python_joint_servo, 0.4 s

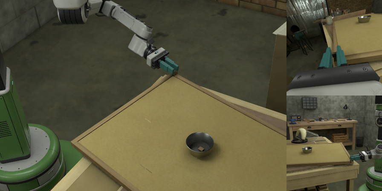R joints -74 68 115 132 -5 -9 127, 711 -166 60, 53 -83 -14, -84 -54 0, 18. Torso joints 417. Camera 352 -1715 1258, 10 76 -64, 98 -20 -8
arm.servo_j([-1.285, 1.195, 2.013, 2.306, -0.089, -0.150, 2.222])
arm.gripper.move(0.018)
torso.move(0.417)

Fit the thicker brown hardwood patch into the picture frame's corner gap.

arm.servo_j([-1.314, 1.151, 2.034, 2.287, -0.053, -0.105, 2.234])
arm.gripper.move(0.012)
